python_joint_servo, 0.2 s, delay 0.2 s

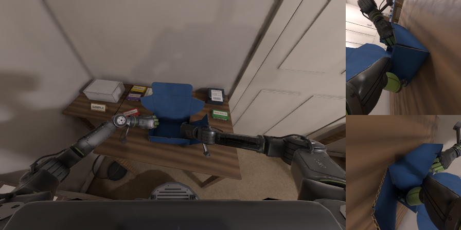R joints 49 42 -89 107 11 -41 -18, 470 -98 789, 75 -20 -64, 1 96 -28, 0, tips 15 39 124, 20 54 125, 4 50 125, -12 48 120, -27 49 109. L joints 28 40 -47 88 88 -41 -96, 500 129 790, 54 -18 -82, 15 98 -12, 3, tips 13 -42 121, 20 -60 124, 4 -61 125, -12 -62 121, -28 -64 109. Torso joints 450. Base. Head 0 52. Camera 94 0 1413, 61 0 -79, 0 -100 0
right.servo_j([0.848, 0.727, -1.561, 1.873, 0.185, -0.718, -0.320])
right.gripper.move(0.000)
right.move_thumb(0.015, 0.039, 0.124)
right.move_index(0.020, 0.054, 0.125)
right.move_middle(0.004, 0.050, 0.125)
right.move_ring(-0.012, 0.048, 0.120)
right.move_little(-0.027, 0.049, 0.109)
left.servo_j([0.495, 0.697, -0.825, 1.539, 1.530, -0.719, -1.676])
left.gripper.move(0.003)
left.move_thumb(0.013, -0.042, 0.121)
left.move_index(0.020, -0.060, 0.124)
left.move_middle(0.004, -0.061, 0.125)
left.move_ring(-0.012, -0.062, 0.121)
left.move_little(-0.028, -0.064, 0.109)
torso.move(0.450)
base.move(0.000, 0.000, 0.000)
head.move(-0.001, 0.909)

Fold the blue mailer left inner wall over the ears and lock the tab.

right.servo_j([0.849, 0.727, -1.563, 1.875, 0.185, -0.720, -0.322])
right.move_thumb(0.012, 0.057, 0.118)
right.move_index(0.020, 0.043, 0.120)
right.move_middle(0.004, 0.048, 0.124)
left.servo_j([0.493, 0.697, -0.824, 1.541, 1.528, -0.719, -1.674])
left.gripper.move(0.000)
left.move_thumb(0.019, -0.066, 0.110)
left.move_index(0.020, -0.048, 0.120)
left.move_middle(0.005, -0.054, 0.122)
left.move_ring(-0.012, -0.058, 0.120)
left.move_little(-0.028, -0.061, 0.109)
